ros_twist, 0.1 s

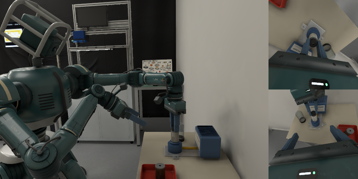R 458 107 168, 64 51 -58, 62 -78 0, 110. L 583 194 114, 0 0 -100, -66 75 0, 25. Base. Camera 814 -641 457, -44 88 -20, 90 44 -4

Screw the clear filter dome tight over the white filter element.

right_twist: {linear: {x: 0.000, y: 0.000, z: 0.000}, angular: {x: 0.00, y: 0.00, z: 0.00}}
right_gripper: {position: 0.110}
left_twist: {linear: {x: 0.000, y: 0.000, z: 0.000}, angular: {x: 0.03, y: -0.02, z: -0.02}}
left_gripper: {position: 0.000}
cmd_vel: {linear: {x: 0.000, y: 0.000}, angular: {z: 0.00}}
